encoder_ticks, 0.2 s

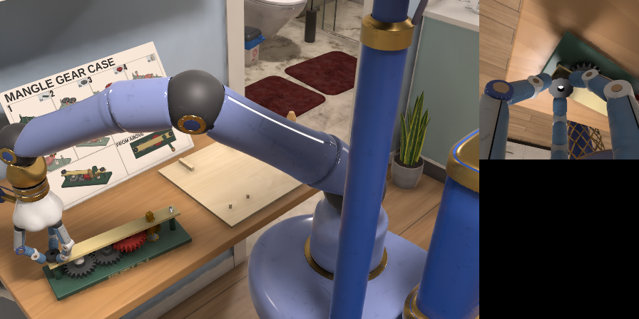R joints -63 48 -25 71 20 66 133, 434 434 85, 0 0 -100, -10 -99 0, 25, tips 0 -18 146, 19 11 147, -18 12 146. Torso joints 530. Base. Camera -393 658 843, 62 -53 -58, -66 -75 -1
1331,2596,1768,2852,2277,2793,3563,25,0,-18,146,19,11,147,-18,12,146,530,0,0,2048

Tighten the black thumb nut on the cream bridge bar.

1304,2604,1722,2852,2316,2801,3770,26,0,-20,146,17,11,147,-20,12,146,530,0,0,2048
